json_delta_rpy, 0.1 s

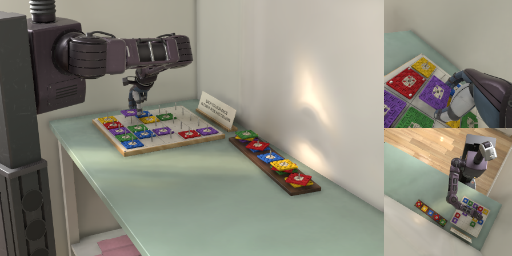R 483 174 61, -5 2 -100, 39 92 -1, 55, tips 12 6 104, 20 72 105, 5 73 105, -8 35 49, -18 34 45. Base. Camera -774 -1384 717, 66 67 -34, 71 -70 -1

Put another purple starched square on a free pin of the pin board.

{"arm": {"position": {"x": 0.9, "y": 0.4, "z": -1.4}, "rotation": {"roll": -0.4, "pitch": -0.5, "yaw": 0.0}, "grip": 0.50}}
